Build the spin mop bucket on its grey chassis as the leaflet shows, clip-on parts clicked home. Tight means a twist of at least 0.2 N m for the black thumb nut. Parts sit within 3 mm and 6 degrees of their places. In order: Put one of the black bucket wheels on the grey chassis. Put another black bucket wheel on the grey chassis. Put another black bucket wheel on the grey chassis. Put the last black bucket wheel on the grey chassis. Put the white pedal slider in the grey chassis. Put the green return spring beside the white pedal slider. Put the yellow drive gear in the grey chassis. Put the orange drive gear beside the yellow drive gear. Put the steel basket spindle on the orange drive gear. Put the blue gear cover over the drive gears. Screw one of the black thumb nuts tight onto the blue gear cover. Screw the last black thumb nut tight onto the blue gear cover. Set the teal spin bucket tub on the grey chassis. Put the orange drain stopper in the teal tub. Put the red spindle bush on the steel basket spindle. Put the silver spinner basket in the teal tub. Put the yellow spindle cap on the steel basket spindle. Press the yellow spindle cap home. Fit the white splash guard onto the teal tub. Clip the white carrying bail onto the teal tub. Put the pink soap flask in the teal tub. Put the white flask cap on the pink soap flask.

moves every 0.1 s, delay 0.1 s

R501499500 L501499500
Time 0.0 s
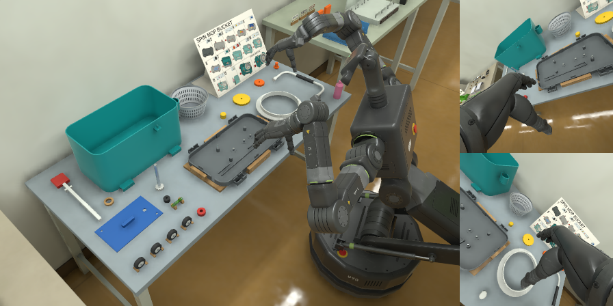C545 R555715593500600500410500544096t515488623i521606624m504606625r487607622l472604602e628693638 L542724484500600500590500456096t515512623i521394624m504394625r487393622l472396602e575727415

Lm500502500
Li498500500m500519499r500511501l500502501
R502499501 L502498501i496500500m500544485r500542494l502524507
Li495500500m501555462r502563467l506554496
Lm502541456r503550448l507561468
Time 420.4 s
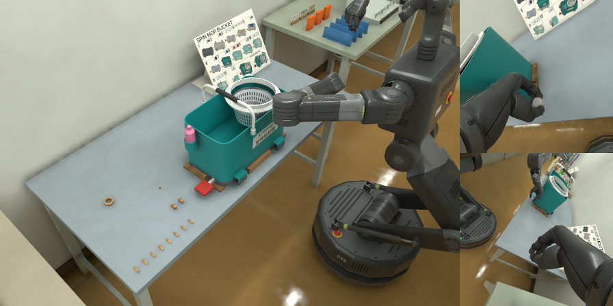C545 R647714670500600500430501429000t516542624i524552625m506549625r490542560l479540555e730685663 L578757570500600500592500460016t514471624i524442626m507439625r490459557l479460552e550695500

L500442499500496500500r500498499e502467500
L500442499500496500500e504466500
L500441500500496500500e507455497
L500441499500496499500e513448494
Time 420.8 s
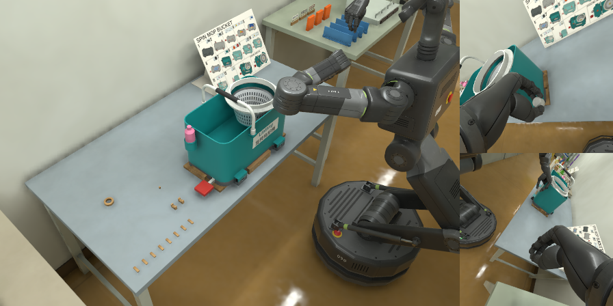C545 R647714670500600500430501429000t516542624i524552625m506549625r490542560l479540555e730685663 L578733570500600501594500465015t515470624i524442626m506439626r490457556l478459551e551682500

L499443498499496499500e515448489
Rt500504499 L496443496499496500500e517455487
L490445493500496500500e516465480
L481448488500496500500e515474473
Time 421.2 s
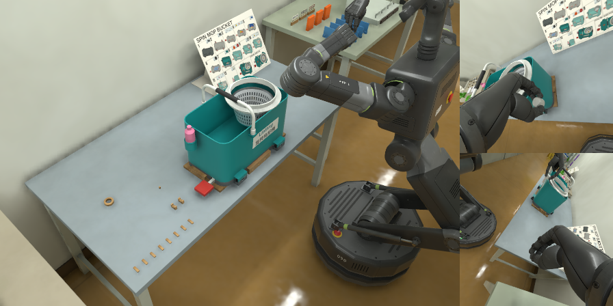C545 R647714670500600500430500429000t516542624i524552625m506549625r490542560l479540555e730684663 L578710569500600500596500470015t515470624i524442626m505439626r490457556l478459551e557662496

L471455482500495500500t501481494m500512494
L463464477500495500500
Rt500503499 L457473474500496500500
L453480472500496500500
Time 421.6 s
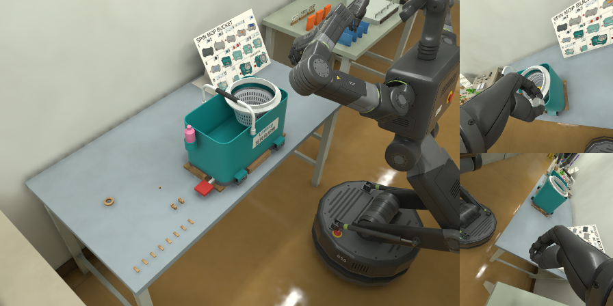C545 R647714670500600500430500429000t516543624i524552625m506549625r490542560l479540555e730684663 L567692563501600500597499477014t516470624i524443626m505439626r490457556l478459551e561656485

L451488470500495500500
L451494470500495501500e502518471
L450498470500495501500e503517474
L451498471500496501500t500480494e503517477
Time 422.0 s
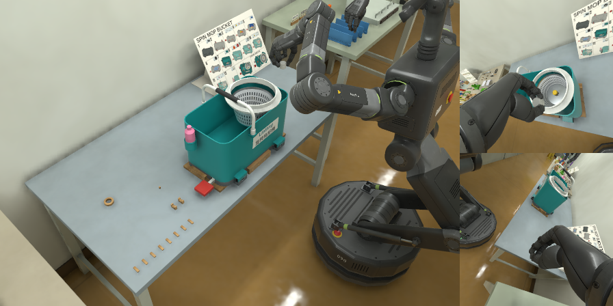C545 R647714670500600500430500429000t516543624i524552625m506549625r490542560l479540555e730684663 L548686552501600500598499483014t516470624i524444625m505439625r490457556l478459551e562663473

L451499471500496500500e502517481
L451500471500495501500e502514485
L451500470500495501500e503511486
L451499470500495501500
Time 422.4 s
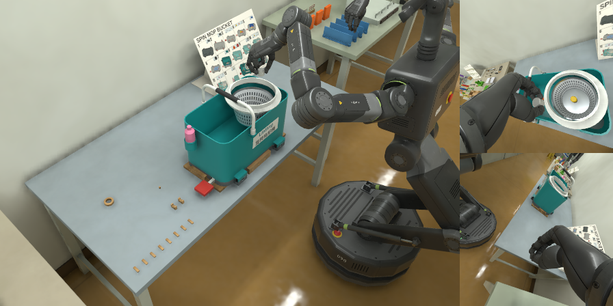C545 R647714670500600500430501429000t516543624i524552625m506549625r490542560l479540555e730684663 L528686540501600500599499489014t515471624i524444625m505439625r490457556l478459551e563670465

L451498471500496501500
L451499472500496501500
L451500472500496501500
L452500471500496500500
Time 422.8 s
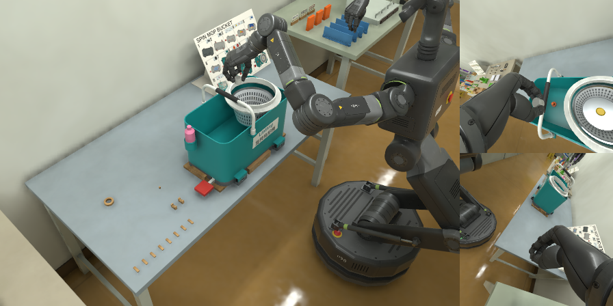C545 R647714670500600500430501429000t516543624i524552625m506549625r490542560l479540555e730684663 L507686528501600500600499495014t515471624i524444625m505439625r490457556l478459551e563673463

L452501471500496501500
L452502472500496501500t500480493i498508497
L452507472500496501500
L454513474500496501500
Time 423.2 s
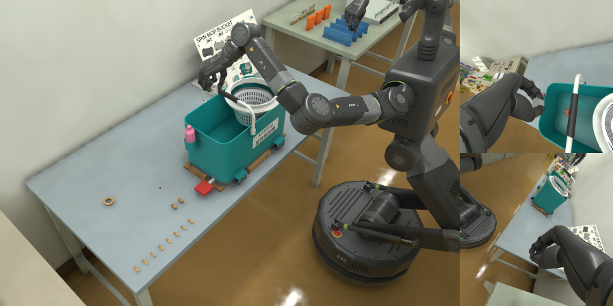C545 R647714670500600500430501429000t516543624i524552625m506549625r490542560l479540555e730684663 L487687516502600500600498500014t515471624i524444625m505439625r490457556l478459551e561673465

L459522477500496501500e495502512
L468529482500497501500e495507508
L479531489500498501500e497509503
L490530495e499511497
